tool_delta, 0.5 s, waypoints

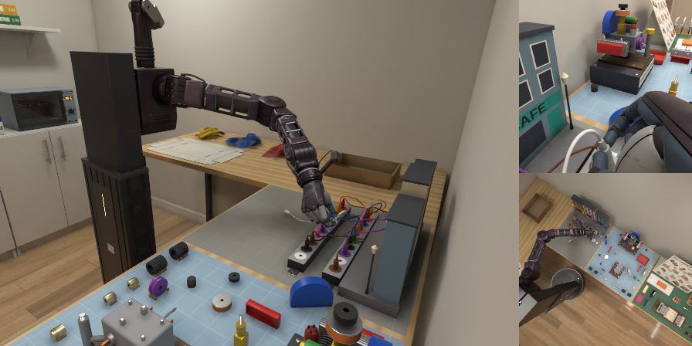R 191 370 661, 57 77 -27, -41 -2 -91, 1, tips 16 30 91, 15 50 92, 5 38 52, -9 36 47, -18 35 43. Base. Camera 490, 1 35 94, 100 -3 0

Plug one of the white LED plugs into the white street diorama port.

R479501556490516511499t501506497i501493496m500500500r500500500l500500500 B500500500
